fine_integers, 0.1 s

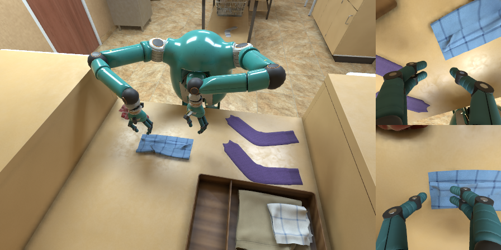R 452 -227 85, 1 0 -100, -11 99 0, 45, tips 0 -32 146, 12 31 147, -12 31 147. L 419 52 130, 11 1 -99, -45 -89 -5, 45, tips 0 31 146, 12 -30 147, -12 -30 147. Base. Camera 1015 179 878, -62 -17 -77, -21 98 -5
45247,-22730,8462,-1648,31276,-42,4511,0,-3166,14555,1152,3057,14653,-1151,3053,14702,41894,5221,13015,-30227,7164,-1673,4478,0,3149,14563,1151,-3043,14678,-1152,-3033,14675,0,0,0

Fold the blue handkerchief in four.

46301,-23024,8442,-863,31385,116,4502,0,-3111,14554,1152,3043,14652,-1151,2999,14697,42467,5712,13068,-30389,6836,-1490,4518,0,3112,14561,1152,-2989,14673,-1151,-2982,14670,-6,3,0
